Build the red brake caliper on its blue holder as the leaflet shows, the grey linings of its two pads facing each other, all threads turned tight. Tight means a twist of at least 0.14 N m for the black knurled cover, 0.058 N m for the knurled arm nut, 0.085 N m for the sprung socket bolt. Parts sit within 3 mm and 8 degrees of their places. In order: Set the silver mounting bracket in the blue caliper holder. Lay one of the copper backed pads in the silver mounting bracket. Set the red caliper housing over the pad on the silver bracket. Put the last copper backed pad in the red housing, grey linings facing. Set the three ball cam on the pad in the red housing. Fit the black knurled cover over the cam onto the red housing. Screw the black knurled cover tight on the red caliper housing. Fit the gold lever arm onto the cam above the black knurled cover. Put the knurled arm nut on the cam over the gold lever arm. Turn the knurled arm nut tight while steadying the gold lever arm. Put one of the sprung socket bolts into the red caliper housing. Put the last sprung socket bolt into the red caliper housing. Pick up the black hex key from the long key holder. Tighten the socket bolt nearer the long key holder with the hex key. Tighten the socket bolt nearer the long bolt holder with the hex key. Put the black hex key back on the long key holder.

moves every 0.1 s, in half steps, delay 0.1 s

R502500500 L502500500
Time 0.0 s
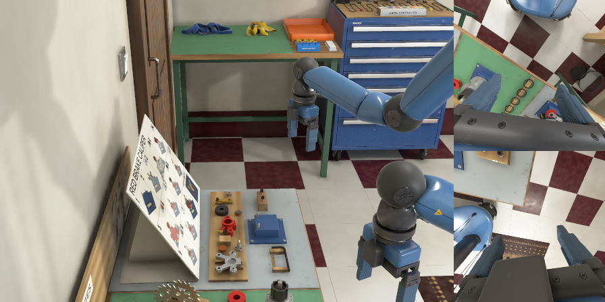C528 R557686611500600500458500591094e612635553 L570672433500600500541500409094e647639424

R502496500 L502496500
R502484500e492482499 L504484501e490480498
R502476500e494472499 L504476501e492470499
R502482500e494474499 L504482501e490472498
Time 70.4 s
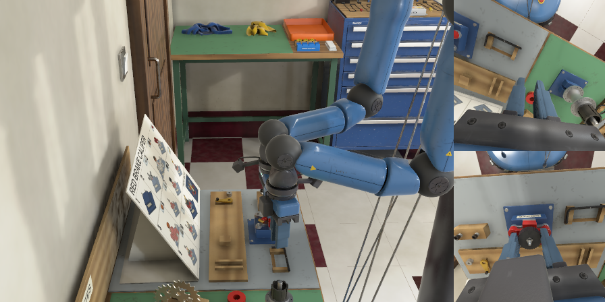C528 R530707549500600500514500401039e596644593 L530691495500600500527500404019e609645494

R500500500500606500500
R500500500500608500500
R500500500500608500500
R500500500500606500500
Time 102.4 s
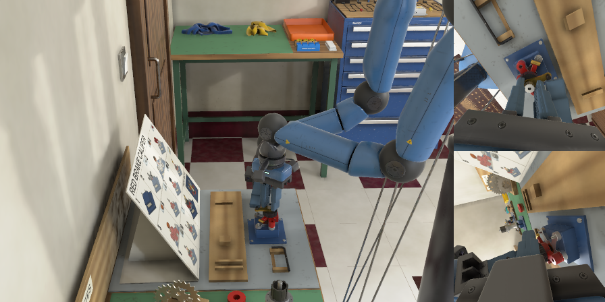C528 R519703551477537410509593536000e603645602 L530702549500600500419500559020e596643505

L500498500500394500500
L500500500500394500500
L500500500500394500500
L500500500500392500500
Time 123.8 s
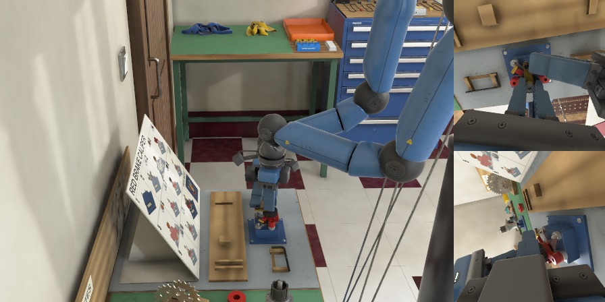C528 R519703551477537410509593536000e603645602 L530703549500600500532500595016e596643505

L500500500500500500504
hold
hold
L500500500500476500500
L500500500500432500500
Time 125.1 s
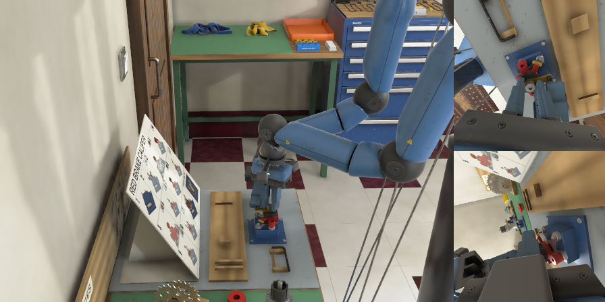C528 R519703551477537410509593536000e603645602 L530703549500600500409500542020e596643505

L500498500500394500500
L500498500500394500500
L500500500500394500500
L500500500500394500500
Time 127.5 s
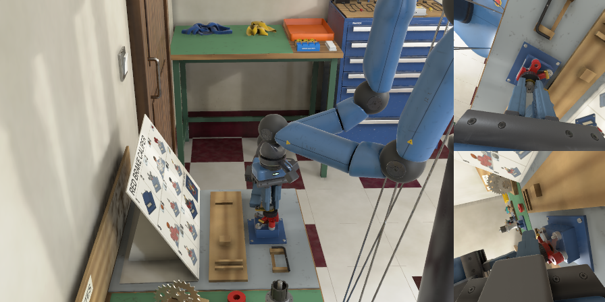C528 R519703551477537410509593536000e603645602 L530703549500600500402500479016e596643505

L498500500500606502500
L498500500500606502500
L500500500500604502500
L500500500500604502500
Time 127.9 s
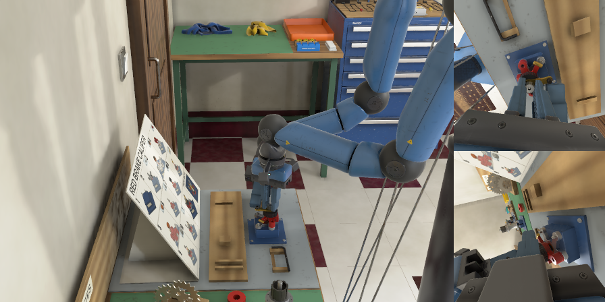C528 R519703551477537410509593536000e603645602 L530703549500600500417500556016e596643505

L500500500500606500500
L500500500500606500500
L500500502500606500500
L500500502500606500500
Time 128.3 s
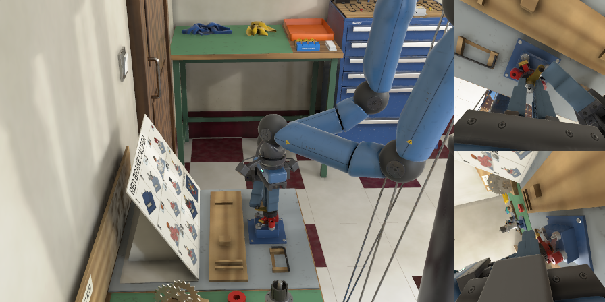C528 R519703552477537410509593536000e603645602 L530703549500600500482500598016e596643505

L500500502502582500500
L500500502502540500500
hold
hold
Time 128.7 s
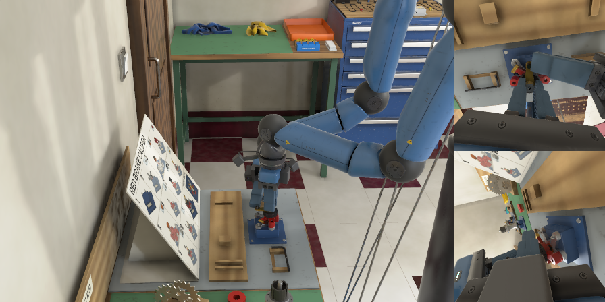C528 R519703552477537410509593536000e604645602 L530703549500600500530500595016e596643505

L500500502500500500510
L500500502500500500504
hold
hold
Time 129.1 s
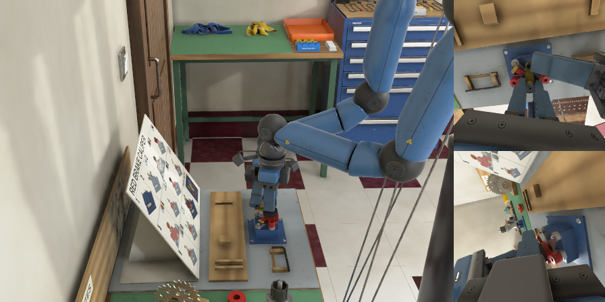C528 R519703552477537410509593536000e604645602 L530703549500600499530501595016e596643505

hold
hold
L500500498502492500500
R501498506 L500500498500458500500
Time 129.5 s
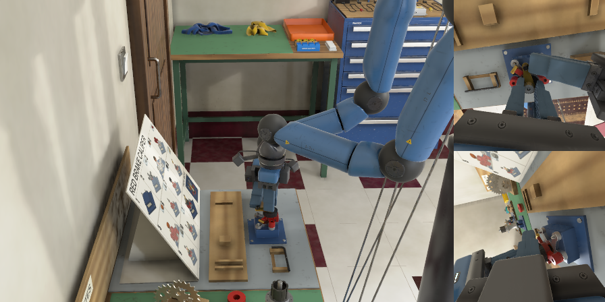C528 R519703551477537410509593536000e603645602 L529703549500600500529500596020e596643505

R502496511 L502500500500420500500
R503496507 L500498502500402500500
L500500500500400500500
L500500500500400500500
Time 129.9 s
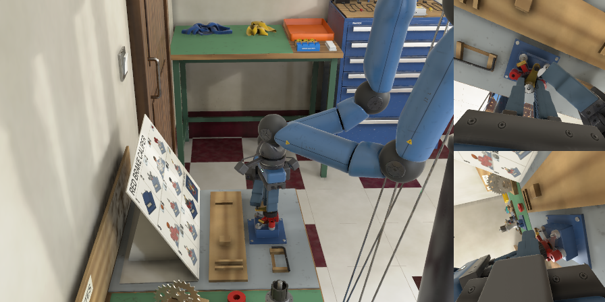C528 R520703552477537410509593536000e604645602 L529703549500600500470500595020e596643505

L500500500500400500500
L500498500500400500500
L500498500500408500500
L502500500500444500500
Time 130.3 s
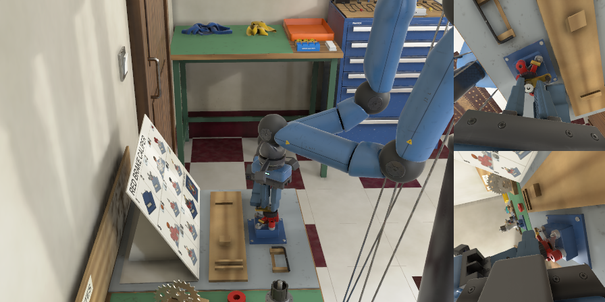C528 R519703552477537410509593536000e604645602 L529703549500600500413500548020e596643505

L500500500500480500500
hold
hold
hold
R499502496
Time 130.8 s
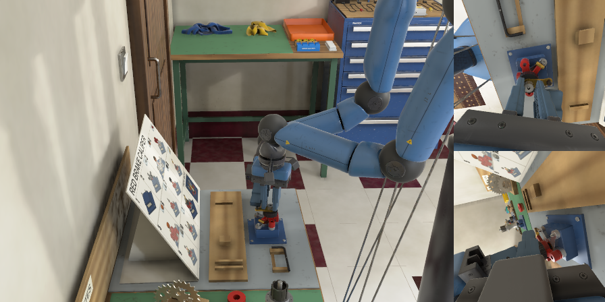C528 R519703552477537410509593536000e604645602 L529703549500600500406500533020e596643505

R498504489 L502500500500500500489
hold
hold
hold
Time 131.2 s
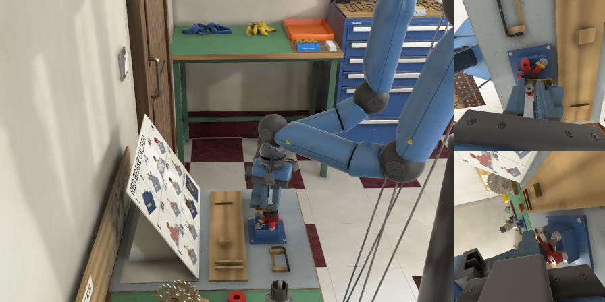C528 R519703551477537410509593536000e603645602 L530703549500600500406500533016e596643505

L500498500500508500500
L500500500500542500500
L500500500500580500500
L500500500500598500500
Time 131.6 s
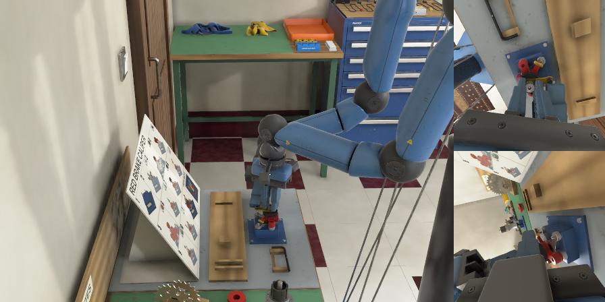C528 R519703551477537410509593536000e604645602 L530703549500600500411500546016e596643505

L500500500500600500500
L500500500500600500500
L500500502500600500500
L500500502502600500500
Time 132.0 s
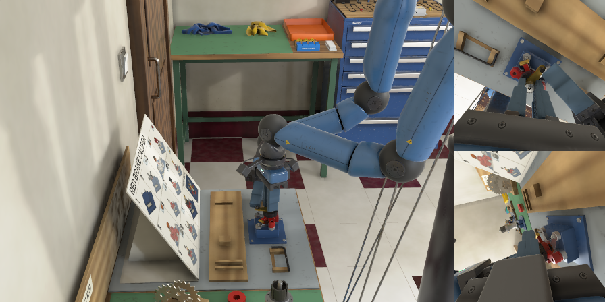C528 R519703551477537410509593536000e604645602 L530703549500600499476501597016e596643505

L500500502502594500500
L500500502502558500500
L500500502502520500500
hold
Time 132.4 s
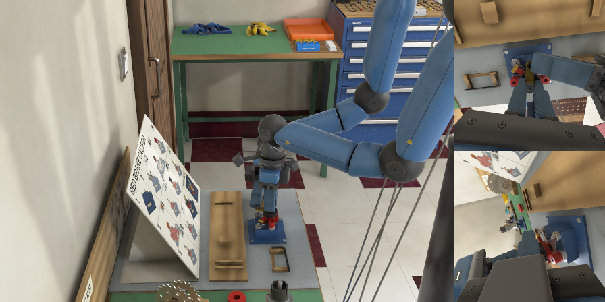C528 R519703551477537410509593536000e604645602 L530703549500600500529500596016e596643505

hold
R503496509 L500500502500482500500
R505492519 L500500502500466500500
R504492515 L500500500500474500500
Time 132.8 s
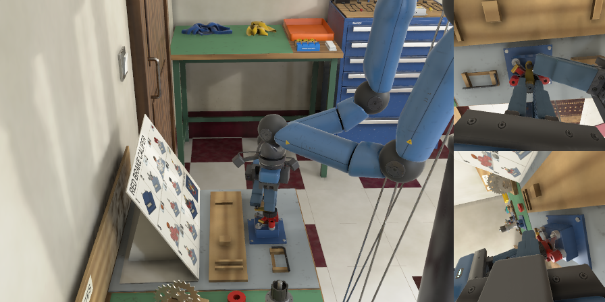C528 R519703553477537410509593536000e604645602 L529703549500600500521500598016e596643505

hold
R500500500
R500500500
L500500500500500500510
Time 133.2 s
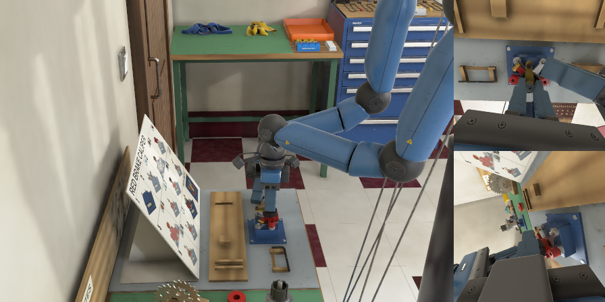C528 R520702554477537410509593536000e605645602 L530703549500600500514500599016e596643505

L500500500500500500506
hold
hold
hold
hold
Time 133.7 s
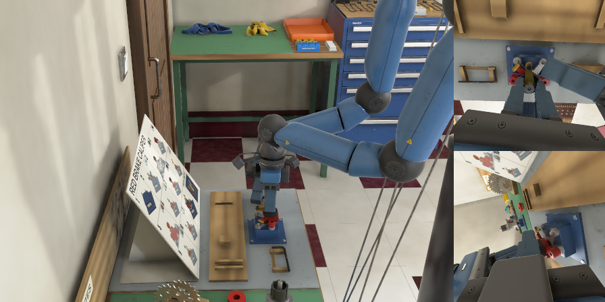C528 R520702554477537410509593536000e605645602 L529703549500600500514500599022e596643505

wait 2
R507488528 L502472490500490500500
R515478555 L502450476500476500494
R518474564502496498500 L505462456500454500500
R520476560509490497518 L506482440500436500500
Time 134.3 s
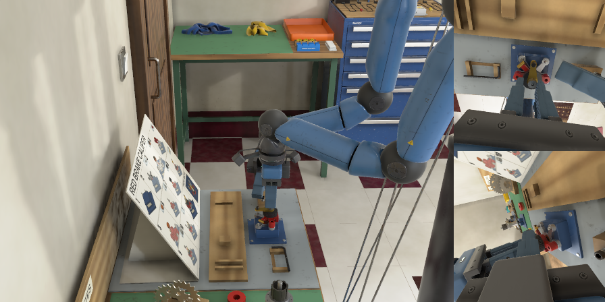C528 R521700560477537410509593536000e607645602 L530698546500600500505500600022e597643504

R519490546521470497500 L506492430500426500500
R518504527533450497500 L506494430500426500500
R513512516538440500500 L504494430498426500500
R512514512540436505500 L504494430498424500500
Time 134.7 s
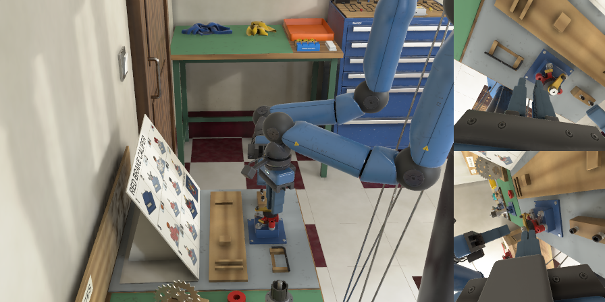C528 R526697570497550414501586550007e602645604 L531695532500600501453499588016e603645499

R512514514541436509500 L506494430500426500500
R509514516540438513500 L506494430500426500500
R509512516537438519500 L508494430498426500500
R506510515533438522500 L508494430498426500500
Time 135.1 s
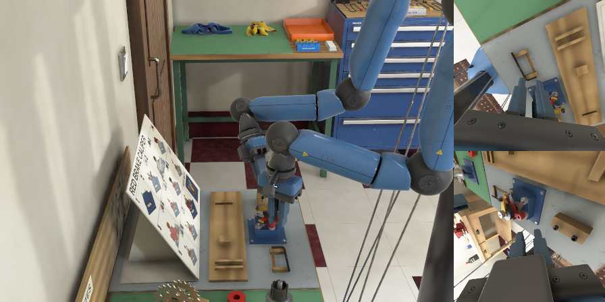C528 R528701574529575440467567567018e590643603 L532694517500600501412499548016e609645495

R502510514530438525500 L506494430500426500500
R499512516528438529500 L503494432500426500500
R498512514523438532500 L505494432500426500500
R496510513520438536500 L507494434498430500500
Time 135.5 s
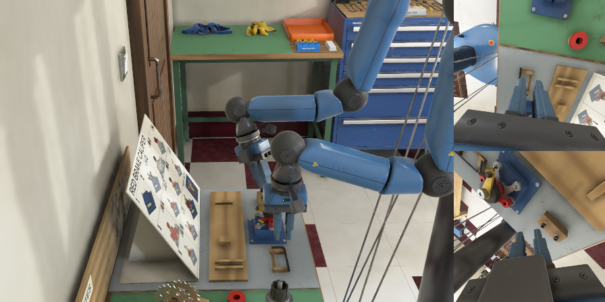C528 R529703577533591476426541554018e589643600 L533692501500600501400500493016e612645494

R494508511516440539500 L505494446498442498500
R494506509510442538500 L505494460500456500500
R495506507505452531500 L502498478500476500500
R495504503502464523500
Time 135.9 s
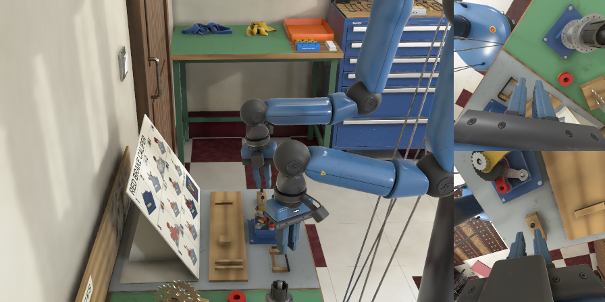C528 R527705579511599498402511516018e599644599 L534691489500600501414500449016e613645494

R496502501500480512500 L498500500498500500500
R498502502499494504500
L500500500
R500500498500500500500
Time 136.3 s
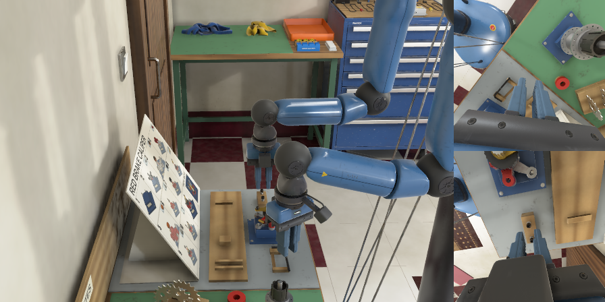C528 R526706580500600500400500498018e604645600 L534691488500600500415500447016e613645494

R500502498
R502516500
R502530500
R500530500
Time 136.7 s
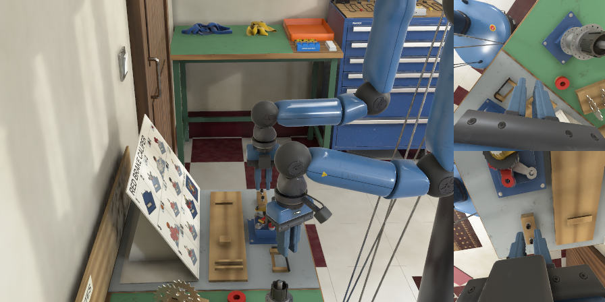C528 R527707580500600500400500498018e604645600 L534691488500600500415500447016e613645494

R500526500
R500520500
R500512500
R500506500
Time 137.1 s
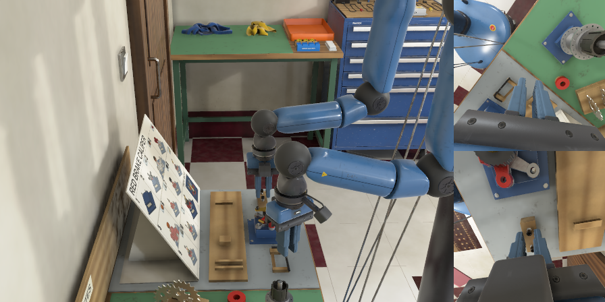C528 R527714580500600500400500498018e603645600 L534691488500600500415500447016e613645494

hold
hold
R500498500500500500482
hold
R500500500
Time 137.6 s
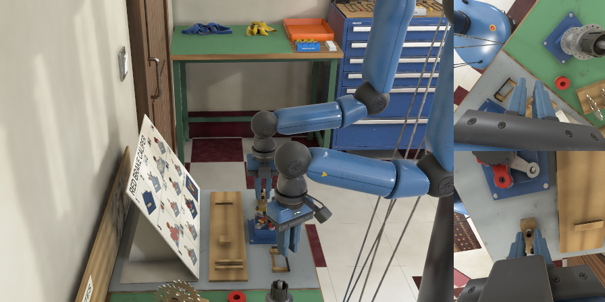C528 R527714580500600500400500498018e603645600 L534691488500600500415500447016e613645494

hold
hold
hold
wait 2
R500470500 L500498500500472500500
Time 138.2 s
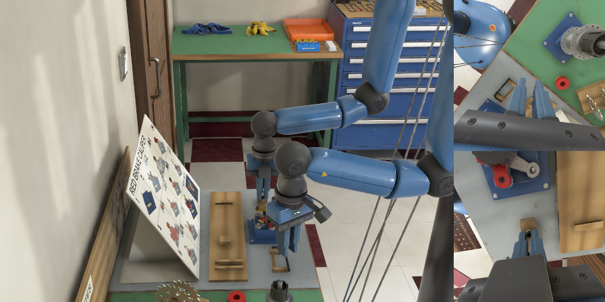C528 R527714580500600500400500498009e603645600 L534691488500600500415500447016e613645494

R500440500 L500498500500444500500
R500430500 L500500500500430500500
R502430498 L502500500500422500500
R503430494 L500500500500420500500
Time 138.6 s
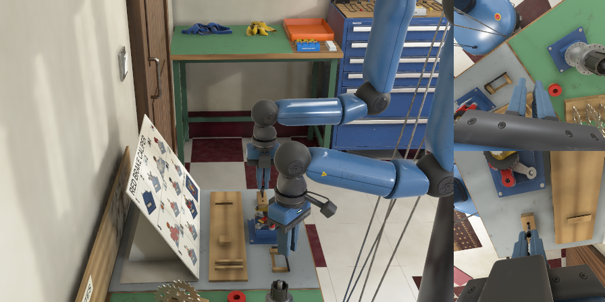C528 R526704580500600500400500498009e604645600 L534691488500600500439500421016e613645494

R503436484 L500500500500420500500
R508458455 L500500500500420500500
R513482425 L500500500500418500500
R515502413 L500498500500418500500
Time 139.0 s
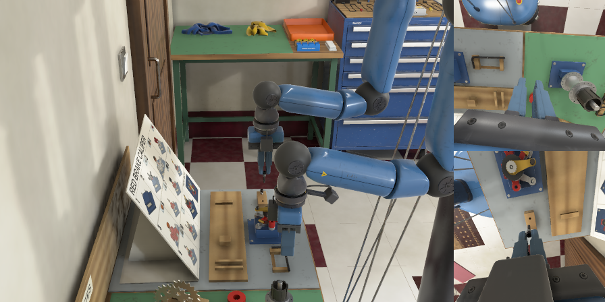C528 R527691575500600500400500498009e603645599 L534691488500600500496500400016e613645494

R516518419 L500498500502420500500
R510534451 L500500500502420500500
R503544482 L502500500500420500500
R500530498 L502500500500420500500
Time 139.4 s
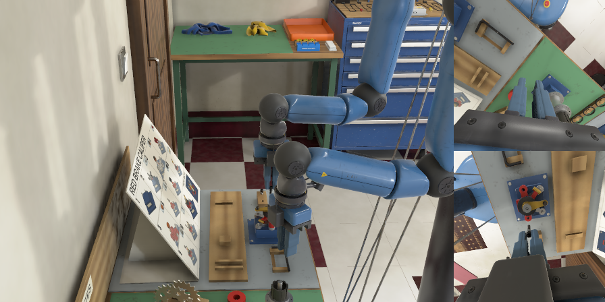C528 R530694559500600501400500498009e600644596 L534691488500600501555500417016e613645494

L500498502500420500500
L500498500500420500500
R500500500 L500500500500424500500
L500500500500434500500
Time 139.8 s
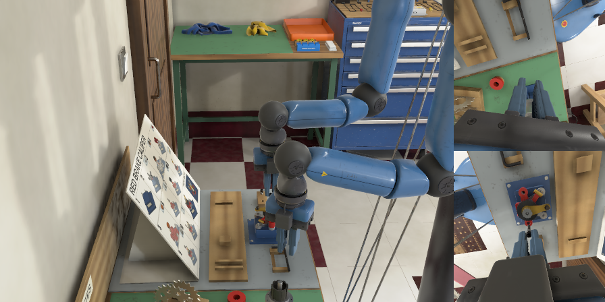C528 R530698559500600500400500498009e601645597 L534691488500600500593500464016e613645494

L500500500500450500500
L500500500500472500500
hold
hold
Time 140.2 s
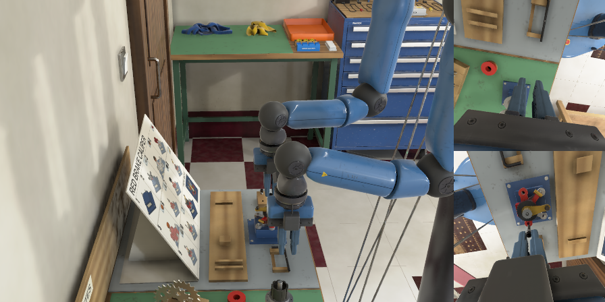C528 R530698559500600500400500498009e600645597 L534691488500600500600500501016e613645494

R502506498
R502512498
R500512500
R500510500
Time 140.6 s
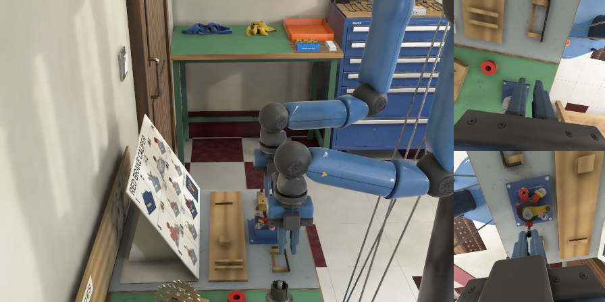C528 R530700559500600500400500498009e601645597 L534691488500600500600500501016e613645494

R500506500
R500506500
hold
hold
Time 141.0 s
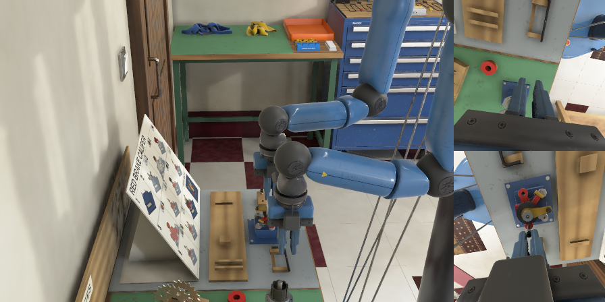C528 R530702559500600500400500498009e601645597 L534691488500600500600500501016e613645494

hold
R500504500
R500510500
R500510500
R500508500
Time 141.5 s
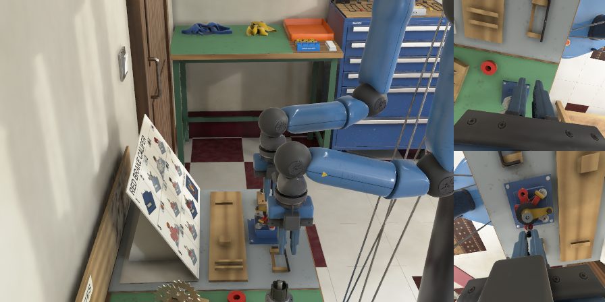C528 R530703559500600500400500498009e601645597 L534691488500600500600500501016e613645494

R500506500
R500506500
R500508500
R500506500
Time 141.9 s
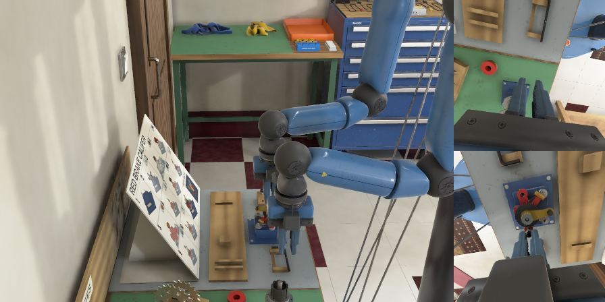C528 R530705559500600500400500498009e601645597 L534691488500600500600500501016e613645494

R500502500
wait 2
R500502500500500500510
R500502500500500500508
hold
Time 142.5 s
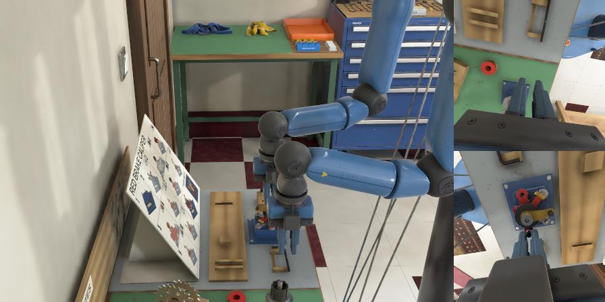C528 R530705559500600500400500498009e600644597 L534691488500600500600500501016e613645494

hold
hold
R500498500
hold
hold
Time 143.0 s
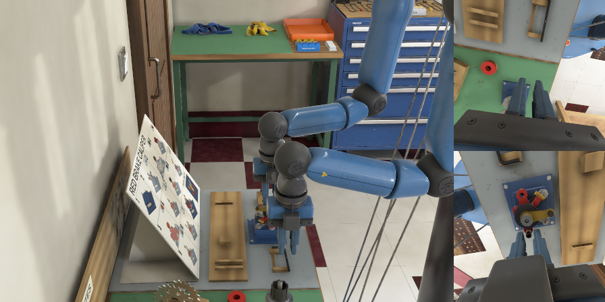C528 R530706559500600500400500498017e600645597 L534691488500600500600500501016e613645494

hold
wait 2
R500472502
R500450510
R496458536
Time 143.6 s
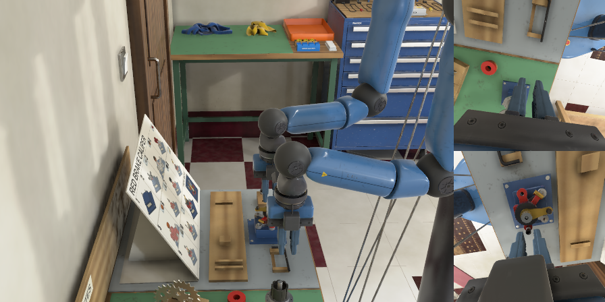C528 R530701559500600500400500498017e601645597 L534691488500600500600500501016e613645494

R491476563
R490492582
R489504587
R488514583
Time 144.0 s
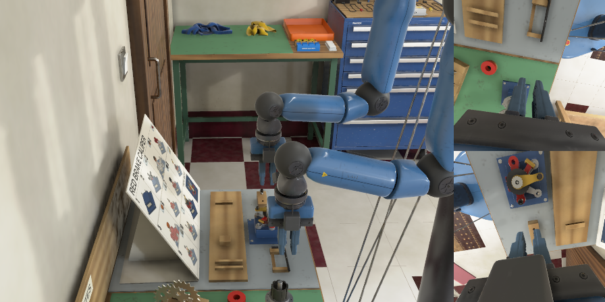C528 R528697574500600500400500498017e603645599 L534691488500600500600500501016e613645494

R490524573
R494536546
R497542516
R500528500
